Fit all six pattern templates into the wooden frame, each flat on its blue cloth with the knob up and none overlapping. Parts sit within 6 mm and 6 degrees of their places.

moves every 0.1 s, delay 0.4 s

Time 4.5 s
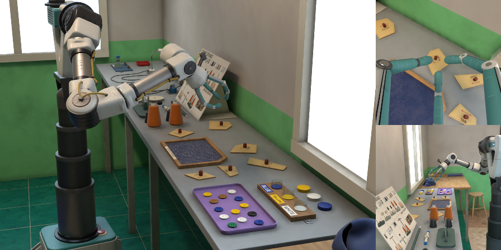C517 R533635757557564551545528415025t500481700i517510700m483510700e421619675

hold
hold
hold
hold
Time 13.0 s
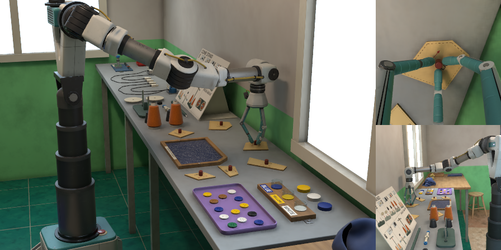C517 R570686788500600500600500494013t500488699i512507699m488506700e495604739

Rt500516495i481489492m517490492
hold
R498495501t500514495m517491492
R498490501i482488492m518490492
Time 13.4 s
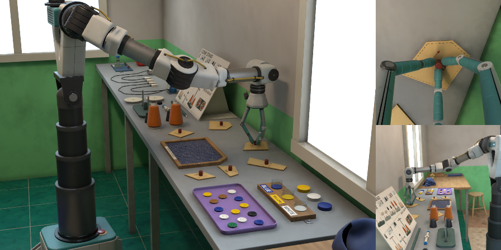C517 R571687788500600500600500494009t500489699i511506699m491505699e495604739

R497483499500502500500i481488492
R494477497500507500500t500514494i480488491m519489491
R489476492499515500500t500515494i480487491
R483477487499526500500m520489491
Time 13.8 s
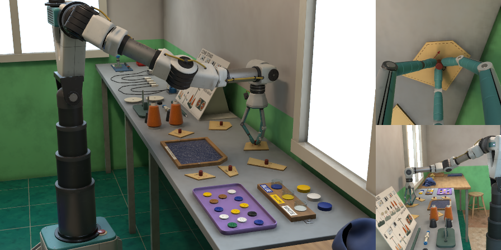C517 R570686788500600500600500494008t500491699i510507699m491505699e495604738

R475483481500538500500i479487490m520488490
R468489476500548500500t500515494i478486490m521488490e483512463
R464495473500555500500t500516494e479515461
R462497472500558500500m522488490e477515462
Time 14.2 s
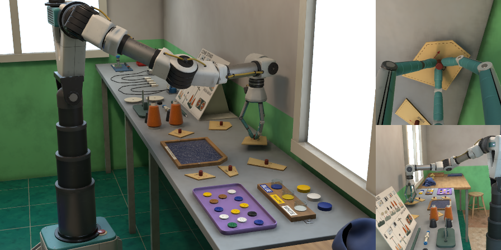C517 R568679786500600499598499479008t500491698i510506699m491505699e495603733

R463498472500559500500t500517493i476485488m523487488e476512463
R462498471500559500500t500518493i475484488m524486488e475510464
R462499471500560501500e474509465
R462499471500560501500e473507466
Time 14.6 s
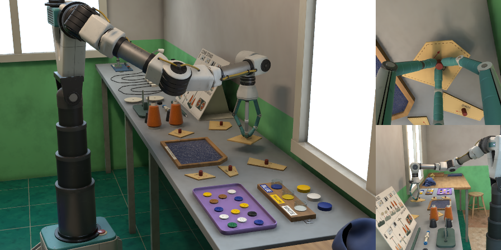C517 R557676777501600499568499427008t500491698i510506699m492505699e488607719

R462499471500560501500e472505466
R463498471500559501500e471503466
R463499471499559501500e471502467
R463501472499558500500e470500468
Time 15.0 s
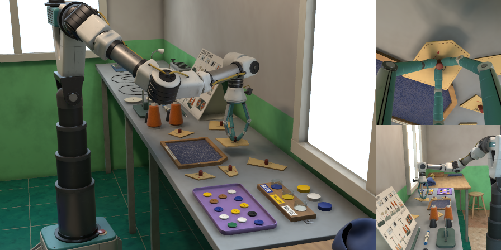C517 R544676767500600499505499400008t500491698i510506699m492505699e479611706

R466504475499553500500e471500472
R472508480500544500500
R479511485500532501500
R486511491500521501500
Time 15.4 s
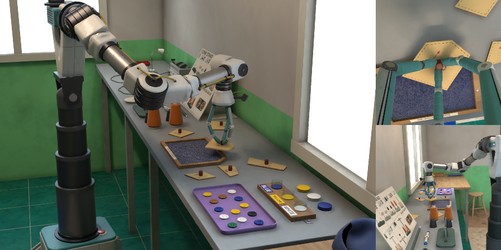C517 R532677757499600499440499420008t500491698i510506699m492505699e469611695

R492508495500512501500
R496504498
hold
hold
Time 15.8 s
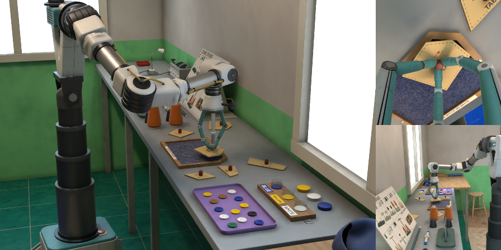C517 R524680751499600500412499453008t500491698i510506699m492505699e461612688

hold
R500499502498502500500
R501500503497503500500
R502502504498503500500
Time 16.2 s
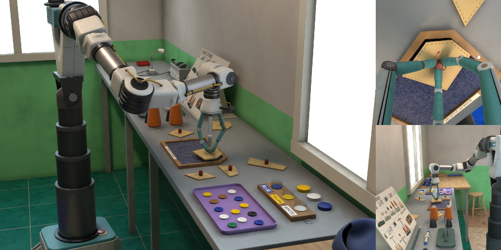C517 R523682750498600500409499458008t500491698i510506699m492505699e460612688

R501503502
R499504501
R498506500
R499505501
R501504501t500513495i480488491m519490491
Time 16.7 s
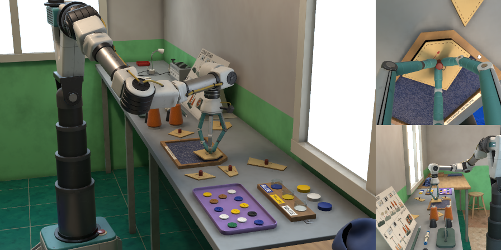C517 R524682751498600498408498460008t500491698i510506699m492505699e462613690

R501502501t500505499i493496498m507496498
Rt500499500i501500500m499500500
Rt500498500i501500500m499500500
Rt500498500i501500500m499500500
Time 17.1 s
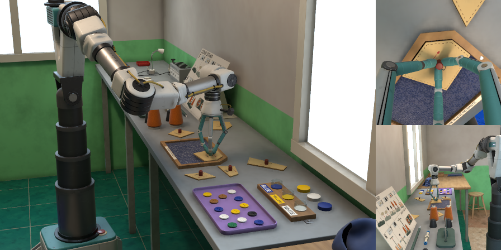C517 R524685751498600498408497461008t500491698i510506699m492505699e461614690

R499499500t500498500i502500500m499501500
Rt500494500i505502499m495503499
Rt500494501i505503500m493504500
Rt500495501i503502500m495503500
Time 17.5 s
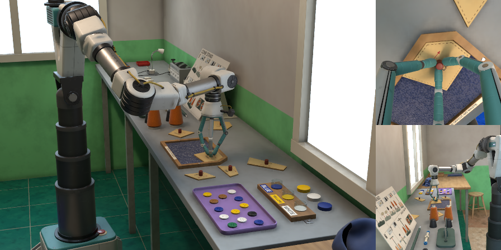C517 R524685751498600498408498461012t500489699i512508700m489506700e461614690

R499496501
R499489501t500498500
R500481500500501500500
R505477498500503499500
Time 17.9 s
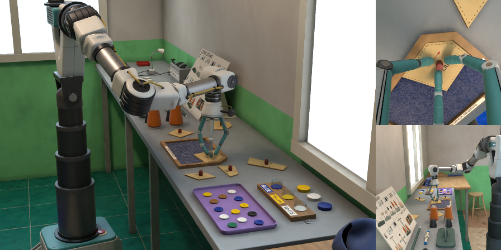C517 R524685751498600498408498461025t500483699i517510699m483510699e461614690

R512478496500506499500
R523483493500511500500
R536489489500517500500
R548494484500523500500
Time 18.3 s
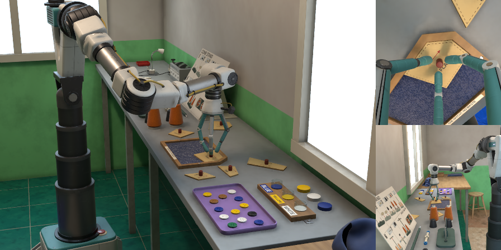C517 R525681750498600498408498462026t500481699i517510699m483510699e462612689

R556497481500527499500
R561498479500530498500e525503529
R561499480500530498500
R561499480500530498500
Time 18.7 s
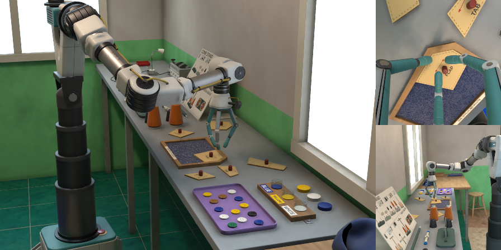C517 R536676747498600499402498478026t500481699i517510699m483510699e467612693

R558499481500528498500
R549501483499524498500
R537504487499518498500
R523505492499512498500
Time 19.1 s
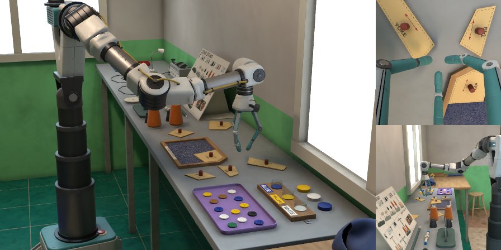C517 R557677740498600500401498514026t500481699i517510699m483510699e476612704

R513504496499507499500
R505502498
hold
R499499500500500499500
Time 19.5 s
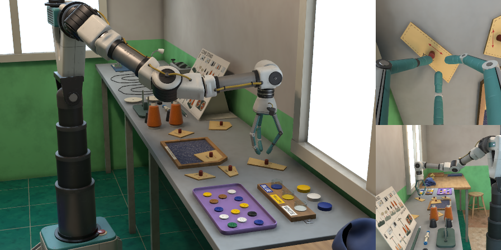C517 R572678735499600500407499537026t500481699i517510699m483510699e485608713

hold
hold
R497503501
R497508500500501499500
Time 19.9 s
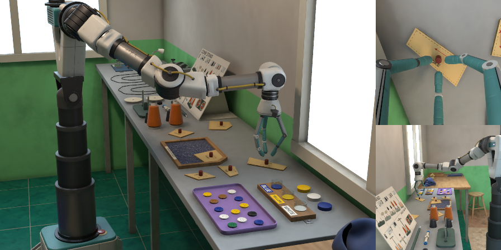C517 R574679734499600500408499540026t500481699i517510699m483510699e486607715

R497514500
R498516500t500503500i498499500m502499500
R498513501t500505500i496497500m504497500
R498509501
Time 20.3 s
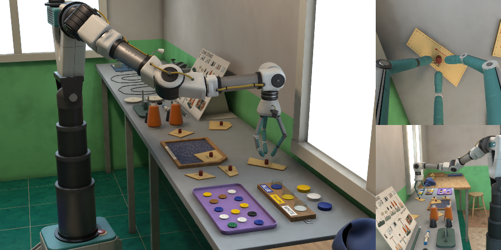C517 R574680734500600500408500540026t500481699i517510699m483510699e485608714

R498505501t500505500i496498500m504498500
Rt500505500i496498500m504498500
Rt500505500i496498500m504498500
Rt500505500i496498500m504497500
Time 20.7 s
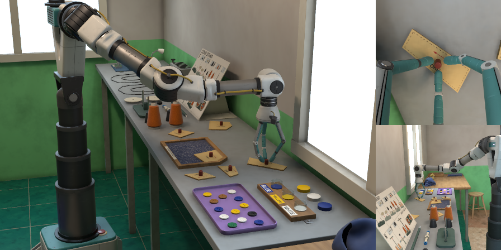C517 R574685734500600500408500540019t500484699i514508699m486508699e485609715

Rt500503499i496498499m504497499
Rt500511495i487492494m514492494
Rt500518492i478487489m523487489
Rt500520491i475485487m526485487
R499495501
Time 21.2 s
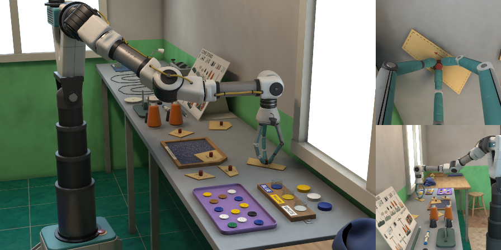C517 R574686734500600500408500540008t500491699i510506699m490506699e485610715

R499489501t500512495i483490492m517490492
R497483502500497500500t500512496
R492477505500493500500
R485476512500484500500
R476477520500474500500e490505488
R466482529501462500500
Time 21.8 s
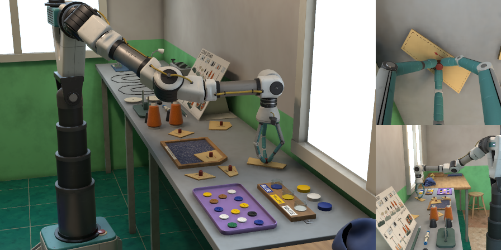C517 R574685734500600500408500540008t500491698i509506699m490506699e485609715

R458489537501451500500
R452494541500444500500t500514495i481489492m519489492
R449498544500441500500t500516494i479488490m521488490
R448499545500440501500t500518493i476486488m524487488e488505489
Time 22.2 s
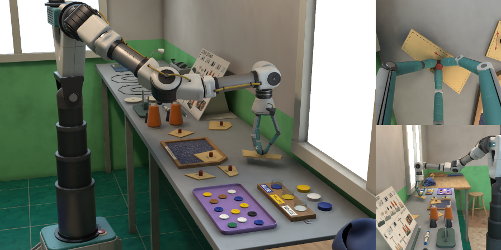C517 R567677740501600500401501514008t500491699i510506699m490506699e482610710

R448499545500440501500i475486488m525486488e490505492
R448499545500440501500
R448498544501440501500t500518493
R448499544501440501500t500515494i479488490m521488490
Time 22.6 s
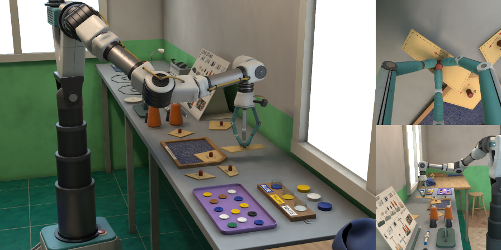C517 R551676754501600500414501448008t500491698i509506699m491506699e476612704

R449501543500441501500t500517494i476486489m524487489
R454504540500447501500t500518493i475486488m525486488
R462509533500456501500t500515495i479488490m521488490e500507508
R472511524501467501500t500517494i476486489m524487489e498508506
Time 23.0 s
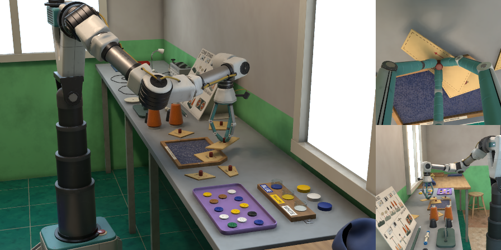C517 R533676770500600501469501405008t500491698i509506699m491506699e474613702

R482512515500479501500t500512496i482490492m518490492
R490508509500488501500
hold
hold
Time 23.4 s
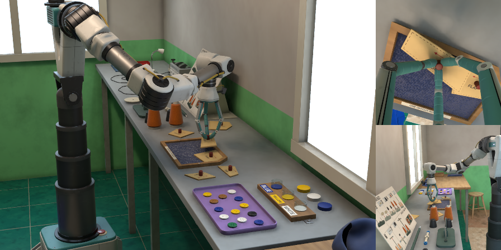C517 R521678781500600500521500402008t500491698i509506699m491506699e475613704

R498499500
hold
hold
R499500502499501498500
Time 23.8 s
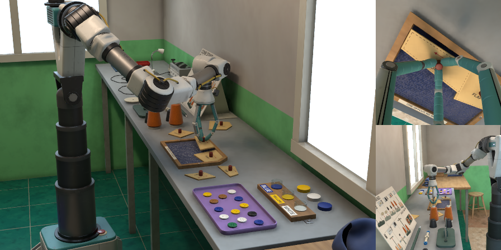C517 R517681784499600500535501406008t500491699i510506699m491506699e475616706

R500502504499502497500
R500503504
R499503502
R499504500499500499500
R499506500
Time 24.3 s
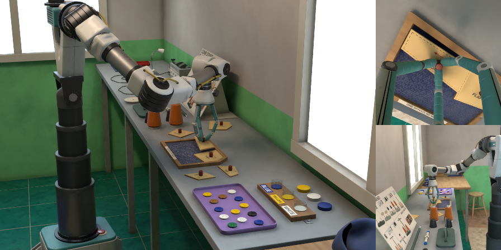C517 R517682784500600500535500406008t500491699i510506699m491506699e475616706

R501505501
R502504501t500509497i486492494m514493494
R502502501t500503499i495497498m505498498
R501501501t500499500i501500500m499500500
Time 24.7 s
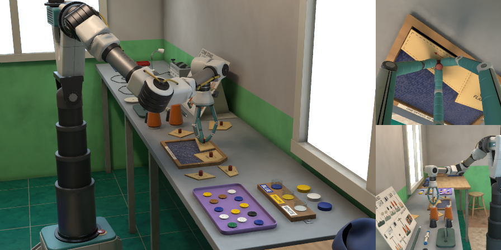C517 R518684784502600499533498406008t500491699i510506699m491506699e475616707

R500500501500500500500t500499500i501501500m499500500
Rt500498500i502501500m499501500
Rt500498500i502501500m499501500
Rt500494500i505503500m496503500
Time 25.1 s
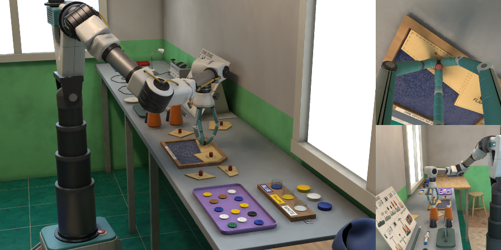C517 R519685784501600499534498406010t500490699i510506699m489507699e475617707

Rt500494500m495503499
Rt500495500m496502500
R498496500m499500500
R498489500t500499501
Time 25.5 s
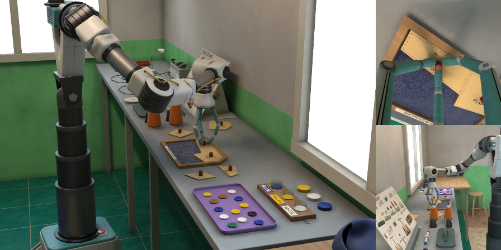C517 R519685784501600499534498406017t500486699i513508699m487508699e475617707

R499481502i501500500
R501477507
R504477516
R508483530500501500500
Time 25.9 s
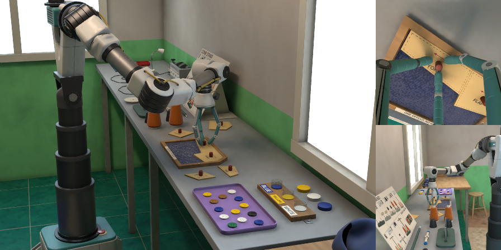C517 R519684784501600499533498406025t500481699i516510699m483510699e475617707

R512489544
R516494558500501500500
R519496568500501500500
R520498574501502500500
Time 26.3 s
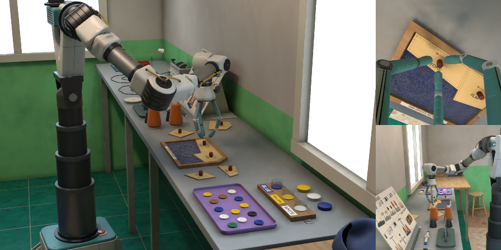C517 R520677789501600499533499406025t500481700i517510699m484509699e478616711

R520498575e523492569
R521498575501502500500
R521498574
R521499573
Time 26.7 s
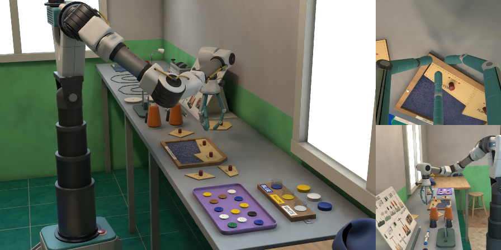C517 R526676810500600499532499405025t500481700i517510699m484509699e486618732

R519500569501501499500
R516502558
R511504544501501499500
R507505529
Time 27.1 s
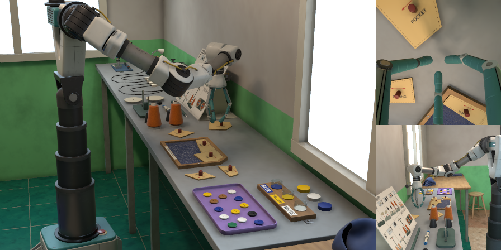C517 R534676836499600499530500405025t500481700i517510699m484509699e492613758

R504504517
hold
hold
hold
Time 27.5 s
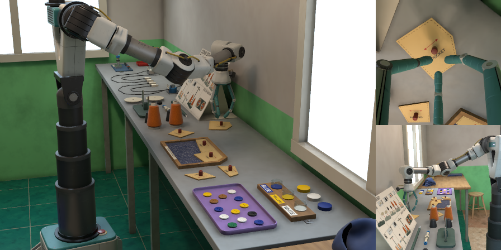C517 R539678853499600500529500404025t500481700i517510699m484509699e492607776

hold
R499505500
R499510500500501500500
R498516500
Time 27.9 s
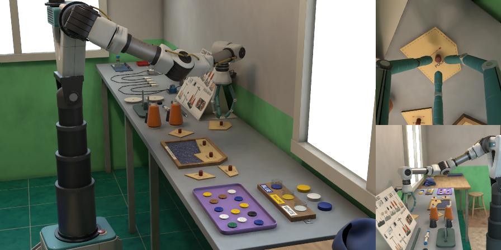C517 R540679855500600500529500404025t500481700i517510699m484509699e492606778

R498517500t500504499i498499500m502499500
R499515500t500506499i496498500m504498500
R499511500500500499500t500505500
R499506500t500504500i496498500m504498500
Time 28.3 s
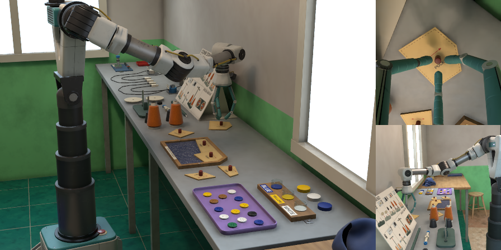C517 R540682855500600500528500404025t500481700i517510699m484509699e492607779

R498503500t500504500i496498500m504498500
Rt500505500m504498500
Rt500501500i496498500m504498500
Rt500503499i495497498m505497498
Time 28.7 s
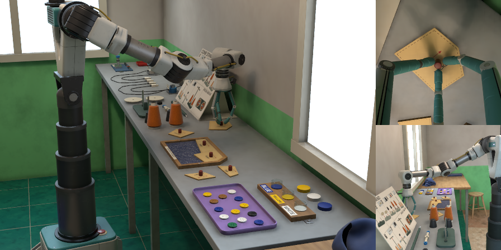C517 R540686855500600500528500404015t500487699i513507699m488507699e491609779

Rt500511495i485491493m514491493
Rt500519492i477486488m523486488
Rt500520492i475486488m524486488
R499495500t500518492
R499490500
R497483497500501500500t500518493
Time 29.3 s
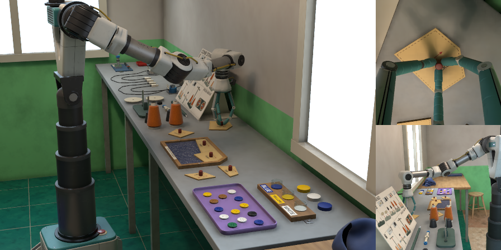C517 R540687855500600500528500404009t500490699i510506699m491506699e491609779

R494478493500504500500e502501490
R489476483500508500500
R482478472500514500500
R475483459500520500500
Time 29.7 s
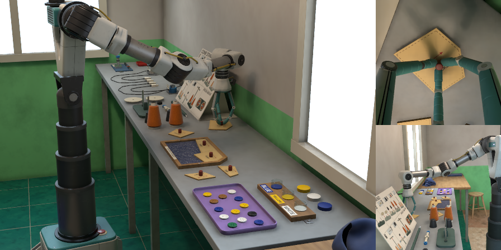C517 R540685855500600500528500404008t500491698i510506699m491505699e491608778

R468489448500526500500
R463495441500529500500e494517433
R461498438499531501500e491514431
R460499437499531501500e491504430
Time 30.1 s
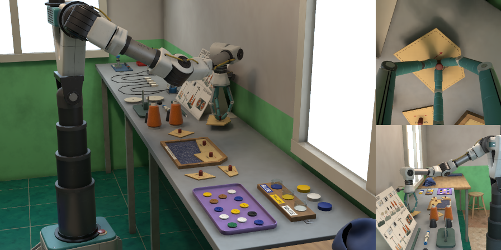C517 R536678848501600500517500402008t500491698i510506699m491505699e491612767

R460499438499532501500e486503432
R460498437500531501500
R460499438500532501500t500517493i476485488m525487488
R461500438500531501500
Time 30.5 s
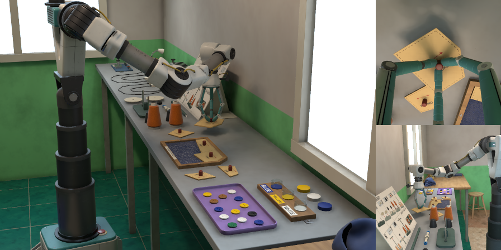C517 R524676828501600500483501401008t500491698i509506699m491505699e489618743

R462501439499531501500
R465504444499528501500
R471508454499523501500
R478511467500517501500
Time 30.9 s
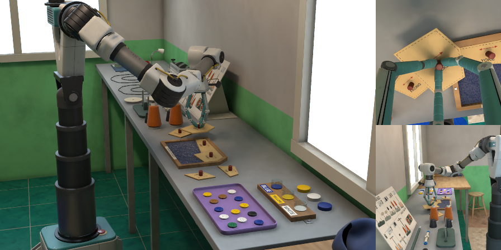C517 R511676806501600501448501414008t500491698i510506699m491506699e481618720

R486511479500511501500
R492508489499506501500
hold
hold
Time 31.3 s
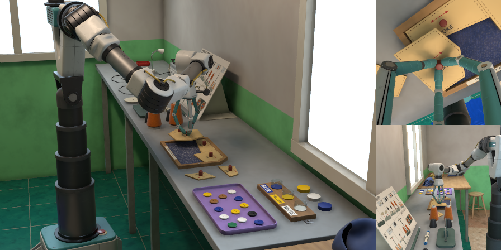C517 R500679788501600500424501435008t500491698i510506699m491506699e472616702

hold
hold
R499501502499500501500
R500504503498501502500
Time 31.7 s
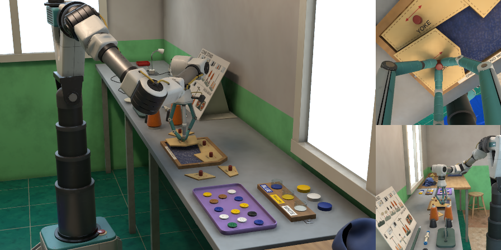C517 R497681783500600499419500441008t500491698i510506699m491506699e470616700

R500506503
R500507502
R499506501
R499504501t500513496i481489492m519490492
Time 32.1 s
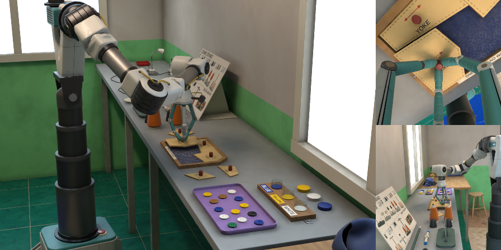C517 R497682784499600498419498441008t500491698i510506699m491506699e470617701

R499502501t500504499i493496498m506497498
R499501501t500499500i501500500m499500500
Rt500499500i501501500m499501500
Rt500498500i501501500m499501500
